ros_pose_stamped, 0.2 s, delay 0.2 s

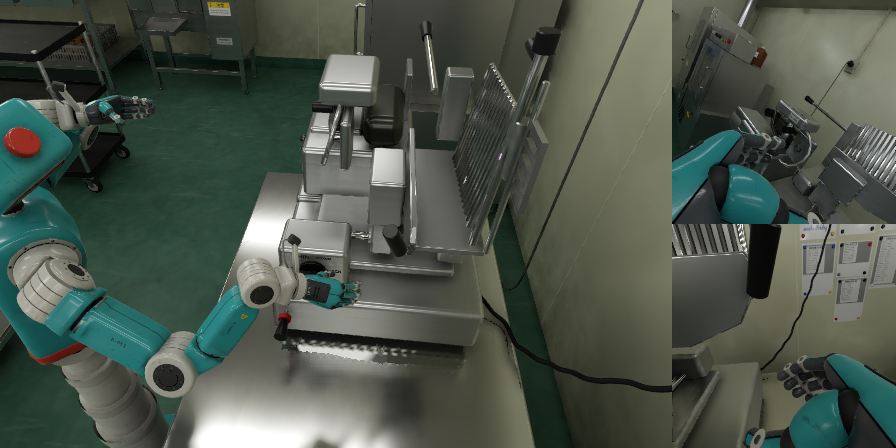R 431 -390 301, 79 27 -55, 33 -94 2, 41, tips 10 5 82, 14 56 82, 3 57 82, -8 57 80, -18 58 72. L 283 51 486, 48 -87 -8, -87 -49 -1, 63, tips 10 8 81, 14 -69 82, 3 -70 83, -8 -70 80, -19 -69 68. Camera 101 -779 900, 46 58 -67, 78 -62 0
right_pose: {position: {x: 0.4313, y: -0.3897, z: 0.3006}, orientation: {x: -0.866, y: -0.155, z: -0.470, w: 0.070}}
right_gripper: {position: 0.0414}
right_thumb: {thumb_x: 0.0097, thumb_y: 0.0054, thumb_z: 0.0821}
right_index: {index_x: 0.0144, index_y: 0.0565, index_z: 0.0825}
right_middle: {middle_x: 0.0027, middle_y: 0.0568, middle_z: 0.0824}
right_ring: {ring_x: -0.0080, ring_y: 0.0568, ring_z: 0.0800}
right_little: {little_x: -0.0181, little_y: 0.0580, little_z: 0.0723}
left_pose: {position: {x: 0.2826, y: 0.0509, z: 0.4863}, orientation: {x: 0.631, y: -0.374, z: 0.587, w: 0.343}}
left_gripper: {position: 0.0634}
left_thumb: {thumb_x: 0.0099, thumb_y: 0.0076, thumb_z: 0.0813}
left_index: {index_x: 0.0139, index_y: -0.0694, index_z: 0.0821}
left_middle: {middle_x: 0.0026, middle_y: -0.0697, middle_z: 0.0827}
left_ring: {ring_x: -0.0083, ring_y: -0.0702, ring_z: 0.0802}
left_little: {little_x: -0.0186, little_y: -0.0686, little_z: 0.0676}

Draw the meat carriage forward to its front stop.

right_pose: {position: {x: 0.4505, y: -0.4281, z: 0.3823}, orientation: {x: -0.866, y: -0.116, z: -0.485, w: 0.032}}
right_gripper: {position: 0.0409}
right_thumb: {thumb_x: 0.0098, thumb_y: 0.0054, thumb_z: 0.0821}
right_index: {index_x: 0.0146, index_y: 0.0561, index_z: 0.0825}
right_little: {little_x: -0.0181, little_y: 0.0591, little_z: 0.0723}
left_pose: {position: {x: 0.2824, y: 0.0510, z: 0.4864}, orientation: {x: 0.631, y: -0.374, z: 0.587, w: 0.343}}
